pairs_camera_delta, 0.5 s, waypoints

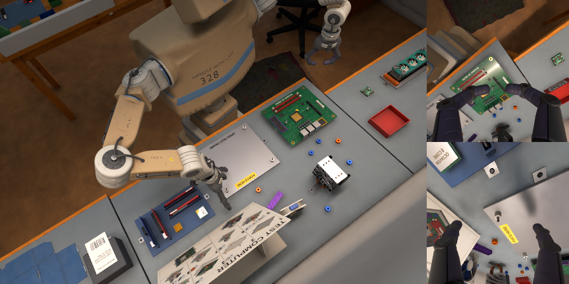R 51 172 1058, 41 41 82, -6 -88 47, 126, tips 0 -75 146, 0 74 147. L 418 -305 1112, 8 47 88, 100 -2 -9, 25, tips 0 21 130, 0 -21 131. Base. Camera 1866, -8 -47 -88

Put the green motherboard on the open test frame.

R: thumb thumb_x=+0 thumb_y=+0 thumb_z=+0 index index_x=+0 index_y=+0 index_z=+0 | L: grip=+101 thumb thumb_x=+0 thumb_y=+53 thumb_z=+16 index index_x=+0 index_y=-53 index_z=+16 | base forward=+0 left=+0 turn_left=+0.0
